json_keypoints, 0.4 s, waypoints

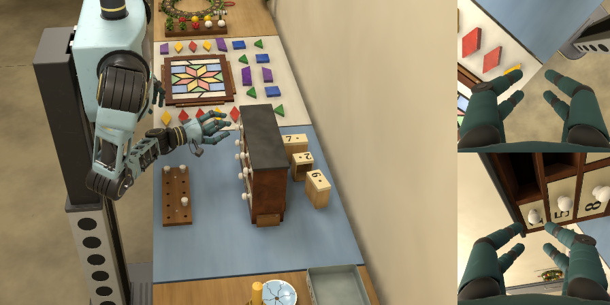R 325 109 196, 96 29 -1, -7 22 -97, 30, tips 18 -23 131, 19 23 131, -19 23 131, -19 -23 131. L 89 358 117, 15 -4 -99, -76 -65 -9, 30, tips 19 23 131, 19 -23 131, -19 -23 131, -19 23 131. Base. Camera 202 -1245 1215, 8 76 -64, 99 -10 0
{"right": {"points": [210.6, 74.7, 197.3, 327.4, 103.7, 220.8, 323.6, 114.8, 172.1], "thumb": [18.1, -23.0, 131.4], "index": [18.6, 23.2, 131.4], "middle": [-18.6, 22.6, 130.6], "ring": [-18.6, -22.6, 130.6]}, "left": {"points": [70.7, 362.9, 235.9, 70.0, 341.5, 115.1, 108.1, 374.2, 119.7], "thumb": [18.6, 23.2, 131.3], "index": [18.6, -23.4, 131.4], "middle": [-18.6, -23.4, 131.4], "ring": [-18.6, 23.5, 131.4]}, "base": [0.0, 0.0, 0.000]}

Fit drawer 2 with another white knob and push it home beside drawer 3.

{"right": {"points": [198.1, -87.5, 194.6, 292.0, -9.1, 203.9, 288.9, -15.9, 153.7], "thumb": [18.1, -23.0, 131.5], "index": [18.6, 23.1, 131.5], "middle": [-18.6, 22.6, 130.7], "ring": [-18.6, -22.7, 130.7]}, "left": {"points": [111.7, 196.5, 187.7, 94.8, 202.1, 66.3, 138.1, 227.8, 72.1], "thumb": [18.6, 23.1, 131.3], "index": [18.6, -23.7, 131.4], "middle": [-18.6, -23.7, 131.4], "ring": [-18.6, 23.8, 131.4]}}
